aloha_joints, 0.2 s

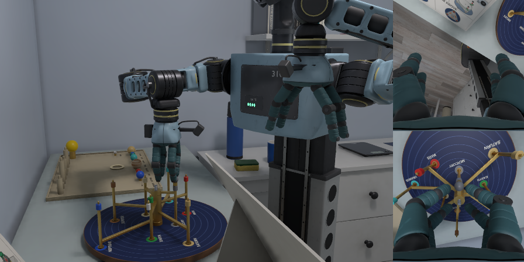R joints 83 30 -81 105 85 -97 34, 434 -69 152, 0 0 -100, 77 64 0, 22, tips 19 -19 131, 19 19 131, -19 18 131, -19 -18 131. L joints 114 69 -85 120 -68 109 -35, 371 263 307, 0 0 -100, 0 -100 0, 112, tips 19 66 131, 19 -66 131, -19 -66 131, -19 66 131. Torso joints 720. Base. Camera 1007 615 448, -69 -70 -21, -71 70 0
[1.986, 1.199, -1.486, 2.094, -1.191, 1.895, -0.607, 1.00, 0.019, 0.066, 0.131, 0.019, -0.066, 0.131, -0.019, -0.066, 0.131, -0.019, 0.066, 0.131, 1.443, 0.532, -1.416, 1.829, 1.487, -1.687, 0.594, 0.20, 0.019, -0.019, 0.131, 0.019, 0.019, 0.131, -0.019, 0.018, 0.131, -0.019, -0.018, 0.131, 0.720, 0.000, 0.000, 0.000]

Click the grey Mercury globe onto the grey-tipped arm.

[1.986, 1.199, -1.486, 2.094, -1.191, 1.895, -0.607, 1.00, 0.019, 0.066, 0.131, 0.019, -0.066, 0.131, -0.019, -0.066, 0.131, -0.019, 0.066, 0.131, 1.455, 0.534, -1.401, 1.836, 1.497, -1.696, 0.599, 0.19, 0.019, -0.019, 0.131, 0.019, 0.019, 0.131, -0.019, 0.018, 0.131, -0.019, -0.018, 0.131, 0.720, 0.000, 0.000, 0.000]
